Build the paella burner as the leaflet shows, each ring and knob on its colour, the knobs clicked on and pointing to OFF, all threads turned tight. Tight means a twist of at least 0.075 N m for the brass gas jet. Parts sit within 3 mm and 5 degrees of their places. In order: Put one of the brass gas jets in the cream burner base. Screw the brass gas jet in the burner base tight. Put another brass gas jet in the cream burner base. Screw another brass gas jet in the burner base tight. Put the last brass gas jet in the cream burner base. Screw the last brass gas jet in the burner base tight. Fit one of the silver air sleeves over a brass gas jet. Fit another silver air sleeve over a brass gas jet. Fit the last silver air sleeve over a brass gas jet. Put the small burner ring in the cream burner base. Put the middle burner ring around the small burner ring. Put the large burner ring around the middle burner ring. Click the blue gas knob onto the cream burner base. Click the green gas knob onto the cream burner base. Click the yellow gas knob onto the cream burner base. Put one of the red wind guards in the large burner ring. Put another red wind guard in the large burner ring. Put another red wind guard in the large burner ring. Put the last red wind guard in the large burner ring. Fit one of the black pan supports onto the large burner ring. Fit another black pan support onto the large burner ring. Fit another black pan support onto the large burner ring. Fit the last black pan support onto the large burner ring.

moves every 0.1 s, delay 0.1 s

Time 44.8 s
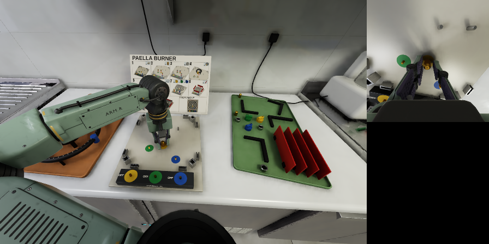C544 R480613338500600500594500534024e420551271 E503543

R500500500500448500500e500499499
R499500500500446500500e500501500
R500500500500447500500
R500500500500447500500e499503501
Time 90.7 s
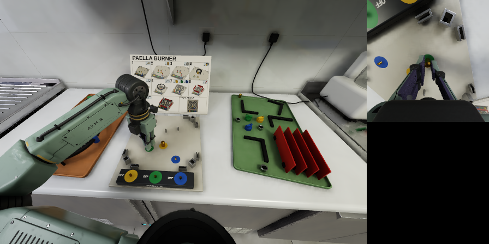C544 R466611336500600500412500548013e414570264 E503543

hold
hold
R500500500500496500500
R500500500500479500500e501491498
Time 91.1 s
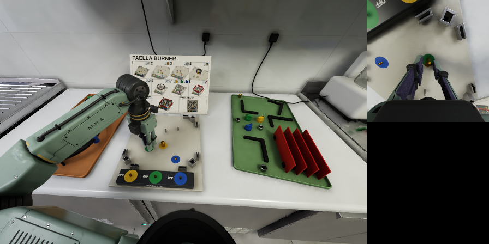C544 R466611336500600500413500548024e414571265 E503543

R500500500500461500500
R500500500500452500500e501485495
R500500500500449500500
R500499500500449500500e502482494
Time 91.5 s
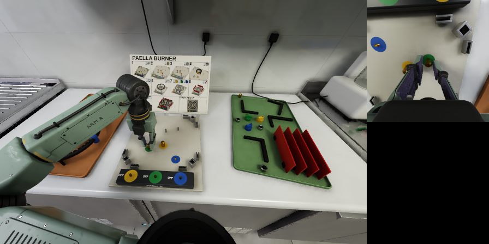C544 R466611336500600500400500503024e414566263 E503543

R500500500500451499500
R500500500500450500500e503483495
R500500500500450500500
R500499500500451500500e504481494
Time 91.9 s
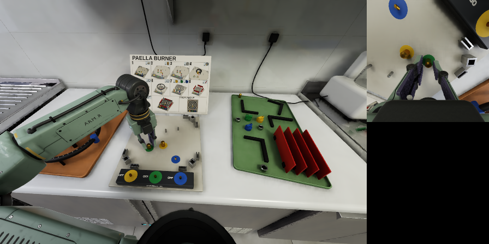C544 R466611336500600500425500433024e415559262 E503543

R500499500500451500500
R500500500500451500500e505481495
R500501500500450500500e501495498
R500500499500450500500
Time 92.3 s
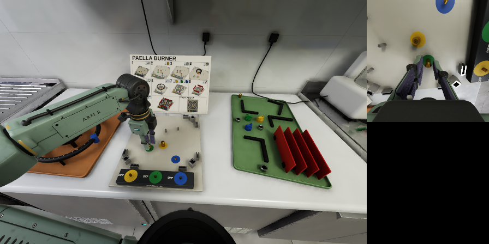C544 R466611336500600500489500401024e417551260 E503543

R500500500500454500500e500500499
R500499500500470500500
hold
hold
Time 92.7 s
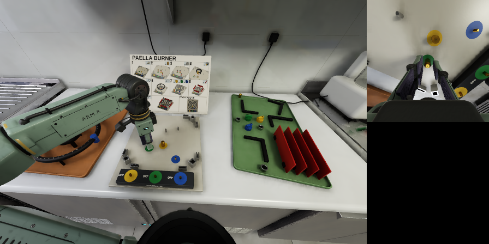C544 R466611335500600500549500413024e417551259 E503543

R500500500500500500476
hold
hold
hold
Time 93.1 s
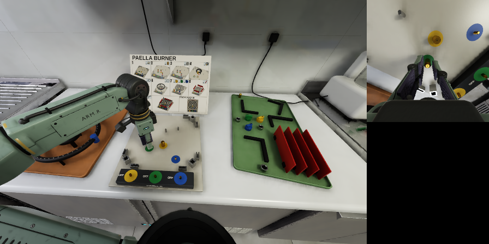C544 R466610335500600500551500414017e417550259 E503543

hold
hold
hold
hold
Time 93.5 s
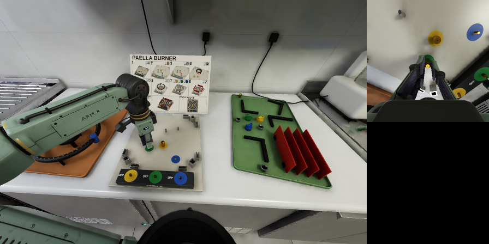C544 R466610336500600500551500414014e417550259 E503543

hold
hold
R500500500500523500500
R500500500500546500500e494520505
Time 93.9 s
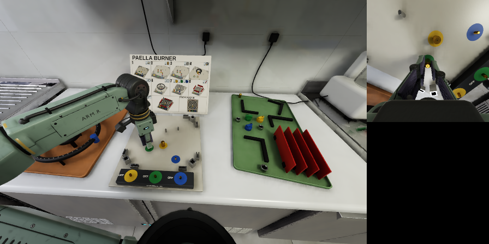C544 R466610335500600500548500412014e417550259 E503543

R500500500500555500500
R501500500500555500500e495519504
R501500501500557499500
R501500500500556499500e497519505
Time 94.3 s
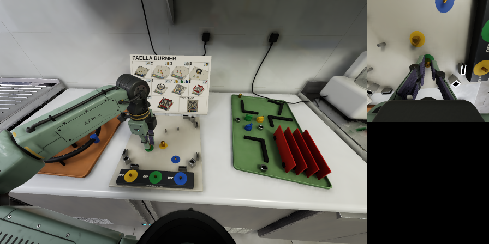C544 R466611335499600500471499404014e415559261 E503543

R501501500500557499500e497518504
R501501500501557500500e500501500
R501501500500557500500e500498499
R501500500500557500500
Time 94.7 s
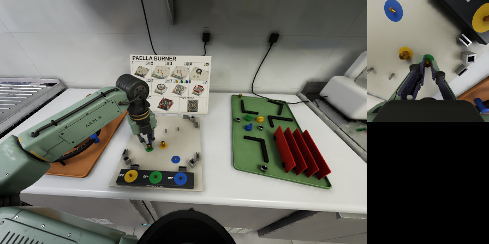C544 R466611335499600500410500456014e414565263 E503543

R501500500500557499500e499516505
R501500500500552499500
R501500500500533500500
hold
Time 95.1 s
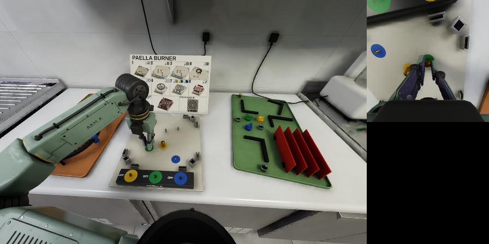C544 R465610335500600500405499530014e414569264 E503543

hold
R501500500500501499500
hold
hold
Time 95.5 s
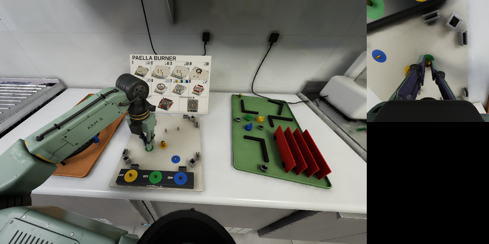C544 R466611335500600500406499535013e414570264 E503543

R501500500500500500510
hold
hold
hold
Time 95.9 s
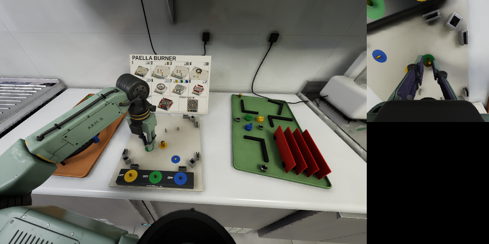C544 R466611335499600500406499535024e414570265 E503543

R500500500500497499500
R500500500500481499500e501492498
R500500500500465500500
R500500500500457500500e501486495
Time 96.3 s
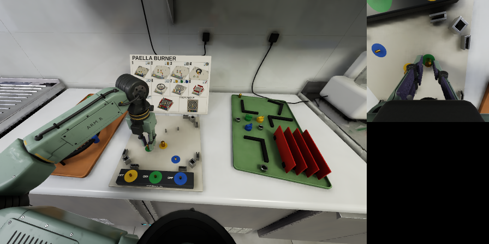C544 R466611335500600500401500517023e414569264 E503543

R500500500500456500500
R500500500500456500500e502486496
R500500500500458500500
R500500500500473500500
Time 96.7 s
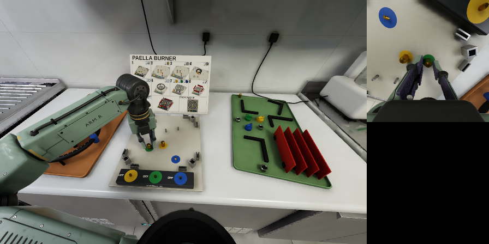C544 R466611335500600500412500453023e414563263 E503543

hold
hold
R500500500500500500476
hold
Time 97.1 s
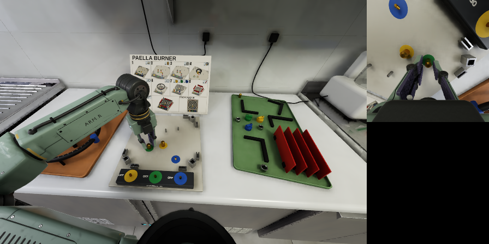C544 R466611335500600500420500440023e415561262 E503543

hold
hold
hold
hold
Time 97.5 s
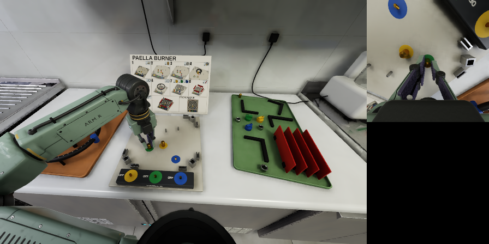C544 R466611335500600500420500440014e415561262 E503543

hold
hold
hold
hold
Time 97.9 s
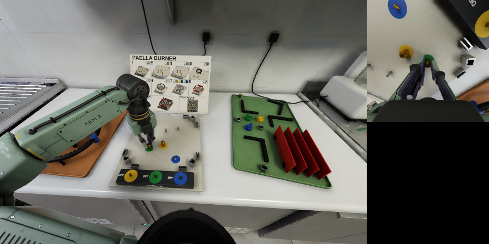C544 R466611335499600500420499440013e415561262 E503543

R501500501500515499500e499503500
R501500501500531499500
R501500500500537500500e498511503
R501500500501537500500
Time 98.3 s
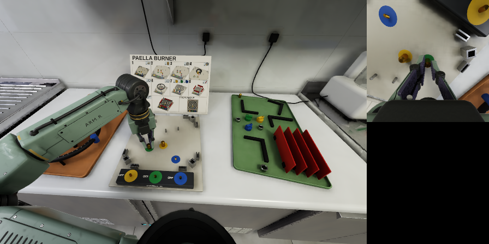C544 R466611335500600500407500464014e414563263 E503543

R501500500500532499500
R501500500500526499500e499507501
R501500500500522500500
R501500500500521500500
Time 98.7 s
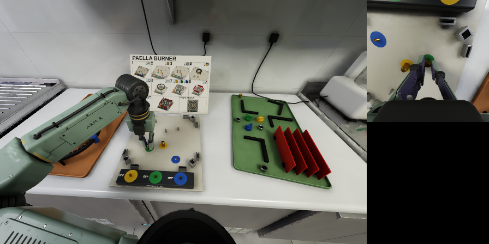C544 R466611335500600500400500506014e414567263 E503543

R501500500500521499500
R501500500500520499500
R502500500500513500500
R501500500500506500500
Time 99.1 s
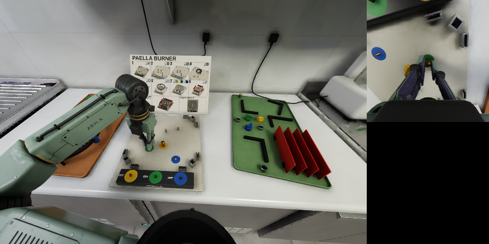C544 R466611336500600500405500533013e414570264 E503543

hold
hold
R501500500500501500510
hold
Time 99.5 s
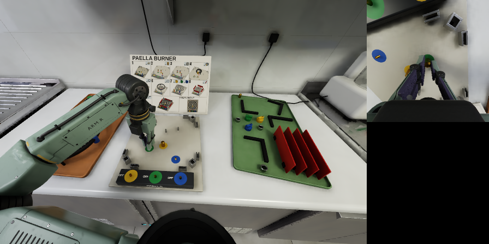C544 R466611336500600500406500535013e414571265 E503543

hold
hold
hold
hold
R500495500e501494500
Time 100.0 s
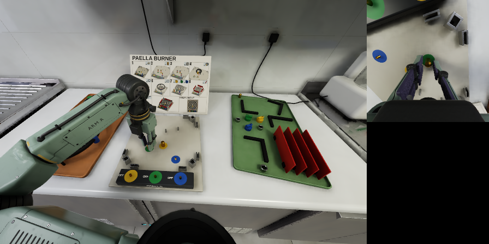C544 R466611336500600500407500535023e414571265 E503543

R500491500500499500500e501491499
R500486500500497500500e501489499
R500484500500494500504e502482497
R500484500500487500500e503479497
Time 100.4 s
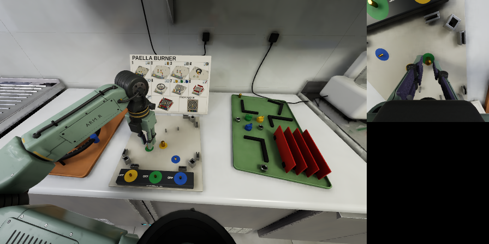C544 R466607335500600500406500534023e414567264 E503543

R500488500500480500500e503483497
R500493500500477500500e502487496
R500498500500477500500e502490497
R500500500500482500500
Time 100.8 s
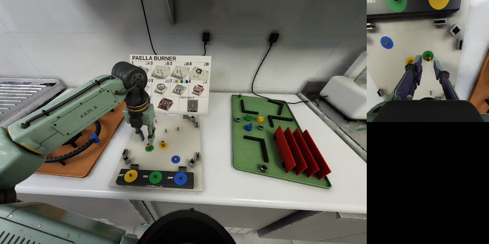C544 R466602335500600500400500508027e415560263 E503543

R500500500500488499500
hold
R500500500500499500500
hold
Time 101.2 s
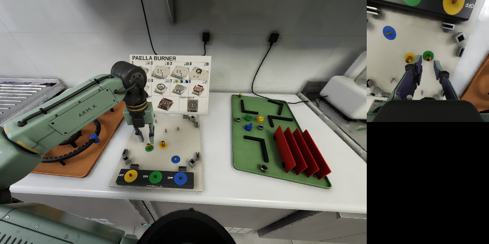C544 R466602335500600500401500489027e415558262 E503543

hold
B500499500
B502494500
B505487500
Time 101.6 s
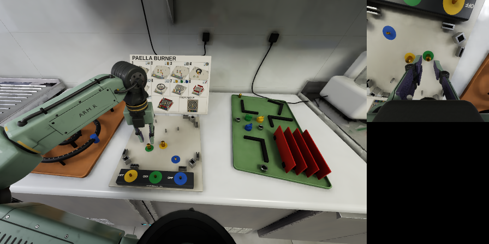C544 R466602335500600500401500489027e416558262 E503543

B509479500
B512473499
B514468499
B515464500
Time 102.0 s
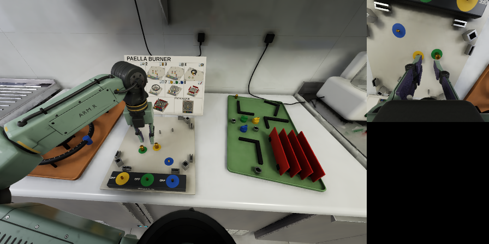C544 R466602335500600500401500489028e415558262 E503543

B516462500
B517461499
B517460499
B517460500
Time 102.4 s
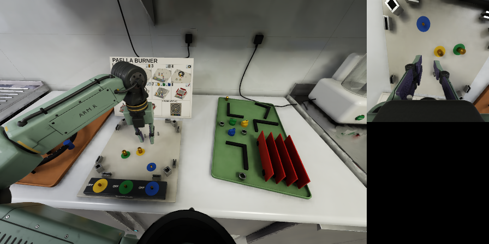C544 R466602336500600500401500489028e416558263 E503543

B516463500
B515466500
B513471499
B510477500
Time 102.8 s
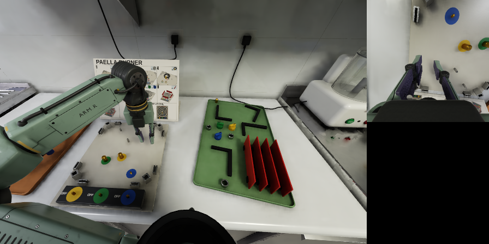C544 R466602335500600500401500489028e415558262 E503543

B507482500
B504489500
hold
hold
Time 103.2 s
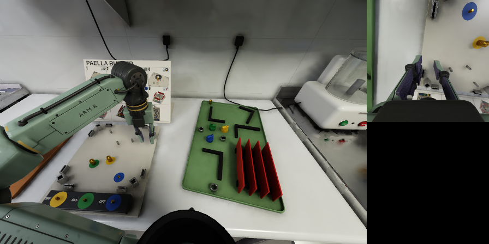C544 R466602335500600500401500489028e415558262 E503543

hold
hold
hold
hold
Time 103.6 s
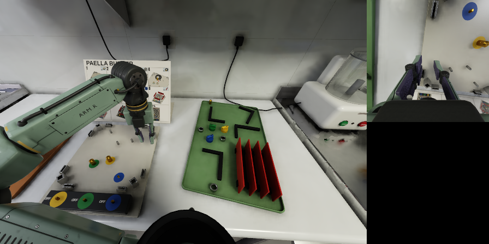C544 R466602335500600500401500489028e415558262 E503543

R501500501
R505500505500497500500
R511500511500493500500
R520500522500487499500
R530500532500481499500e515486538
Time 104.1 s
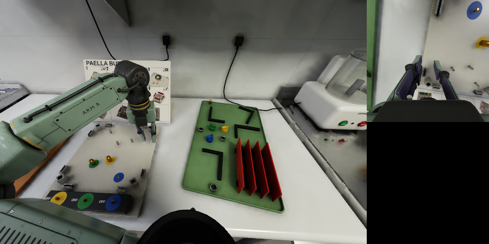C544 R468602338500600500401500484028e416557266 E503543

R538500540500476499500e522482546
R543500545501473499500e527484550
R545500548502472499500e531487551
R545500548502472499500e535488549
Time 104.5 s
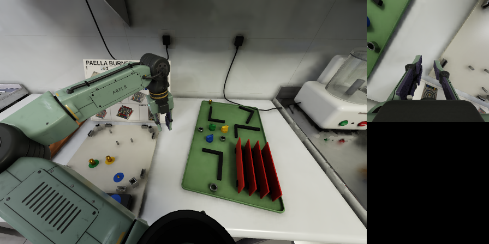C544 R484602354502600500412501453027e425551285 E503543

R545499548502471499500e536502550
R545499548502471499500e538509549
R546501549502471499500e543505545
R545501549503471500500e548499540
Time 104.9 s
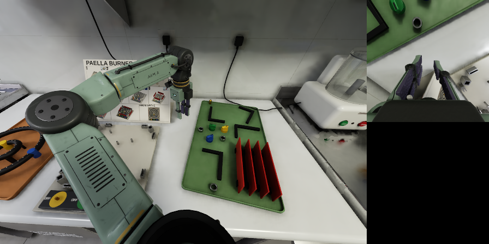C544 R503602374502600502439503421028e442550306 E503543

R545502548503471500500e552500537
R546504549503471500500e557503535
R544507548503472500500e560507531
R544509547503472500500e565511527
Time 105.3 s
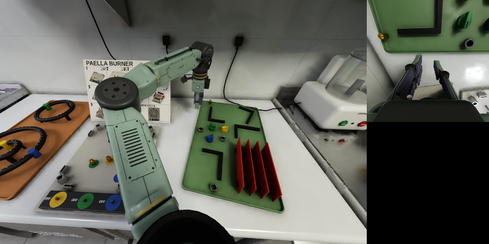C544 R523603395501600504478504402027e465551323 E503543

R540509544503474500500e566513522
R535508539503477500500e566513516
R524504527502484500500
R514501515502491500500
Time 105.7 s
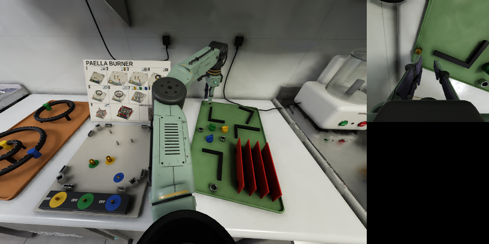C544 R540607413499600506516506402028e494557333 E503543

R506500508502495500500
hold
hold
hold
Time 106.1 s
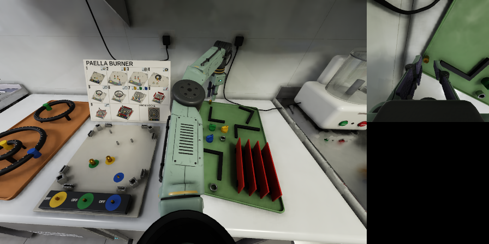C544 R544607417498600507525508404028e504559333 E503543

hold
hold
hold
R499505502
R498510504
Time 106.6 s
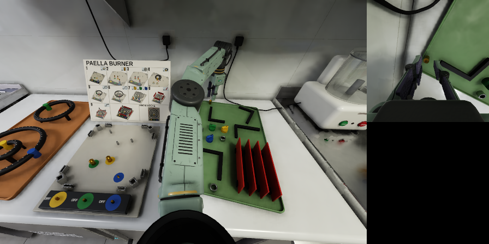C544 R544607417498600508525508404028e503558333 E503543

R498514504
R499515503
R499511501
R500506501
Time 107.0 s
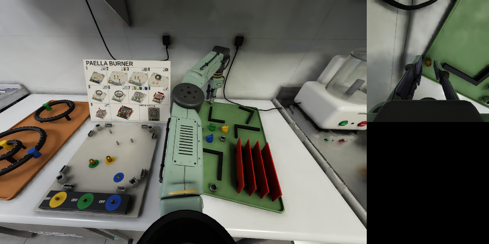C544 R543613419498600508525508403028e504561334 E503543

R500503500
hold
hold
R500500500500501500472
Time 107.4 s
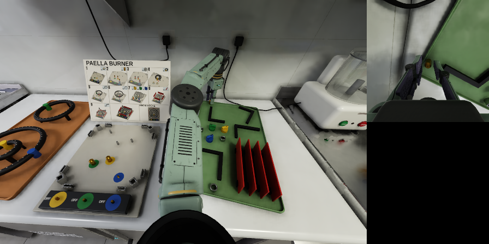C544 R543614419498600508525508404027e503562334 E503543

hold
hold
hold
hold
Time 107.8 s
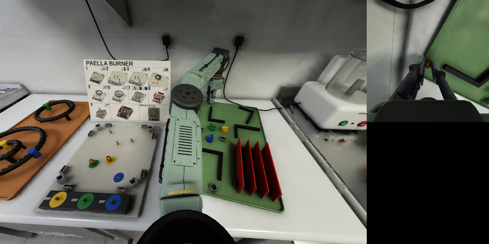C544 R543614419498600508524508403015e503562334 E503543

hold
hold
hold
hold
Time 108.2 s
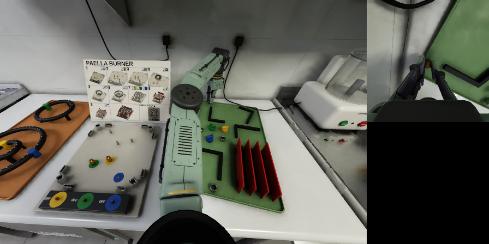C544 R543614419498600508524508403014e503562334 E503543

hold
R500494500
R499488499
R495480495
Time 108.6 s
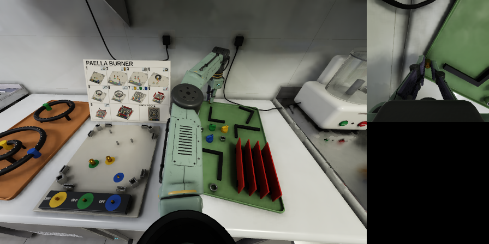C544 R543612419498600508524508403014e503562334 E503543

R490476488
R480479477e456478491
R472485466e441476485
R463492456e431479478
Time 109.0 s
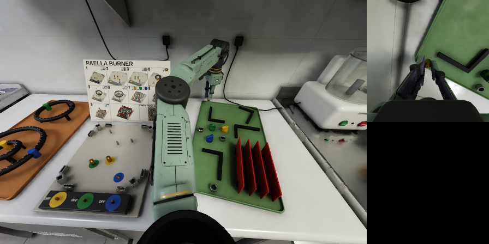C544 R537604412498600509524509403014e493555332 E503543

R460497450e431487474
R459500448e434499472
R459500449
R457500448
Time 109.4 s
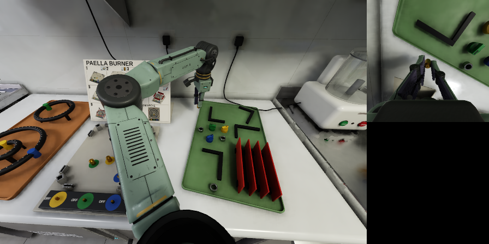C544 R520602391498600509524510403014e463549321 E503543

R459500450
R462500453e459496461
R468500460e468495464
R477500471
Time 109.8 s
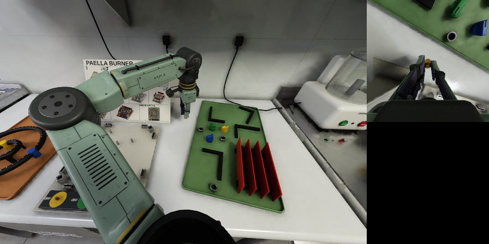C544 R503602370498600509524509403014e441549305 E503543

R486501483
R494501493
hold
R500500500
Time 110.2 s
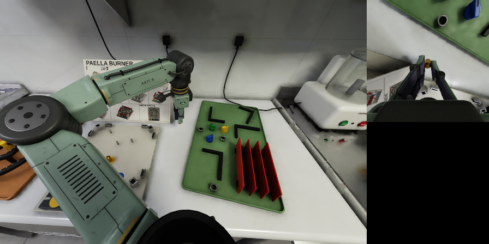C544 R498602364498600508524508403014e434548297 E503543

hold
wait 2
B498503500
B494510500
B488518500
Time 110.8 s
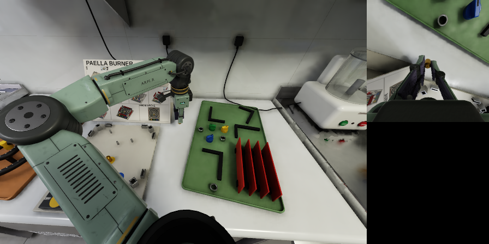C544 R498602364498600508524508403014e434548296 E503543

B486522500
B488519500
B494510500
hold
